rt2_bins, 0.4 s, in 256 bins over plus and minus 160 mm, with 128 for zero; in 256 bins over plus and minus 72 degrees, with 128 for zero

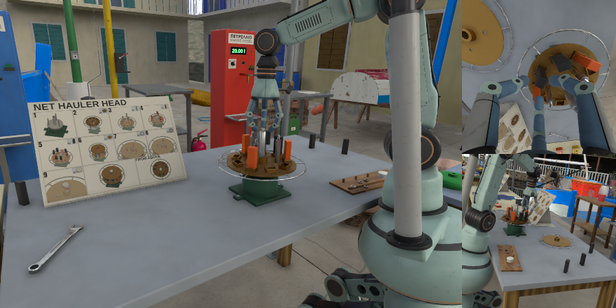R 344 168 194, -2 2 -100, -62 78 3, 39, tips 0 -27 146, 24 14 146, -23 14 147. Base. Camera -240 896 403, 67 -67 -31, -70 -71 2

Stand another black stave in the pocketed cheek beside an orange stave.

0 154 90 136 127 127 122 183 128 128 128 128 128 128 128 128 128 128 128 128
